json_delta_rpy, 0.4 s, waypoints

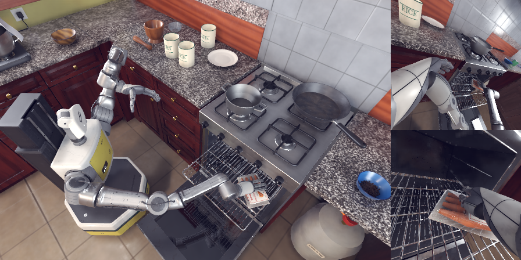R 937 -113 550, 12 35 -93, 97 14 18, 40, tips 30 104 101, 29 155 105, 5 166 110, -19 159 103. L 394 151 949, 53 -69 -50, -73 -66 14, 104, tips 7 27 125, 25 -129 125, 7 -129 125, -11 -129 121. Camera 650 -646 1732, 0 63 -78, 100 1 0

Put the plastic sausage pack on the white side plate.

{"right": {"position": {"x": -39.2, "y": -16.8, "z": 6.6}, "rotation": {"roll": -10.3, "pitch": 6.5, "yaw": 6.8}, "grip": 0.39, "thumb": {"thumb_x": -0.4, "thumb_y": 0.0, "thumb_z": 0.0}, "ring": {"ring_x": -0.7, "ring_y": -6.6, "ring_z": 6.7}}, "left": {"position": {"x": 0.0, "y": 0.2, "z": -0.1}, "rotation": {"roll": 0.1, "pitch": 0.0, "yaw": 0.0}, "thumb": {"thumb_x": 0.2, "thumb_y": -0.4, "thumb_z": -0.3}, "index": {"index_x": 0.0, "index_y": 0.0, "index_z": -0.6}, "ring": {"ring_x": 0.0, "ring_y": 0.1, "ring_z": 0.0}}}
